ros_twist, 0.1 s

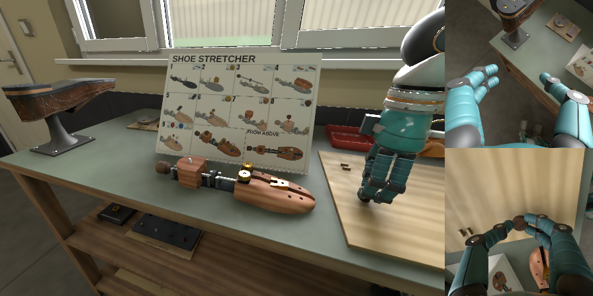R 412 -313 40, -1 0 -100, -81 58 1, 17, tips 0 -17 145, 12 17 146, -12 17 146. L 507 349 259, 60 16 -79, 26 -97 0, 69, tips 0 44 145, 12 -43 147, -12 -43 147. Base. Head -7 28. Camera 197 -11 253, 88 -11 -46, -12 -99 0

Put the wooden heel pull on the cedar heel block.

right_twist: {linear: {x: 0.004, y: -0.001, z: 0.044}, angular: {x: 0.00, y: 0.00, z: 0.00}}
right_gripper: {position: 0.002}
right_thumb: {thumb_x: 0.000, thumb_y: 0.000, thumb_z: 0.000}
right_index: {index_x: 0.000, index_y: 0.000, index_z: 0.000}
right_middle: {middle_x: 0.000, middle_y: 0.000, middle_z: 0.000}
left_twist: {linear: {x: 0.000, y: 0.000, z: 0.000}, angular: {x: 0.00, y: 0.00, z: 0.00}}
left_gripper: {position: 0.070}
left_thumb: {thumb_x: 0.000, thumb_y: 0.000, thumb_z: 0.000}
left_index: {index_x: 0.000, index_y: 0.000, index_z: 0.000}
left_middle: {middle_x: 0.000, middle_y: 0.000, middle_z: 0.000}
cmd_vel: {linear: {x: 0.000, y: 0.000}, angular: {z: 0.00}}
head: {pan: 0.00, tilt: 0.00}
